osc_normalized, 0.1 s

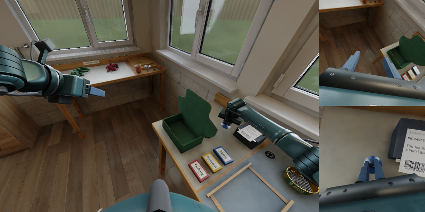R 606 -418 880, 33 -28 -90, -64 -77 1, 15. L 443 228 1203, 73 -14 -67, -18 -98 1, 68. Base. Head 0 39. Camera 115 0 1412, 78 0 -63, 0 -100 0

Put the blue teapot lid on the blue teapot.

[-0.003, -0.011, 0.108, 0.000, 0.000, 0.000, 0.81, 0.000, 0.000, 0.000, 0.000, 0.000, 0.000, -0.24, 0.000, 0.000, 0.000, 0.000, 0.000]
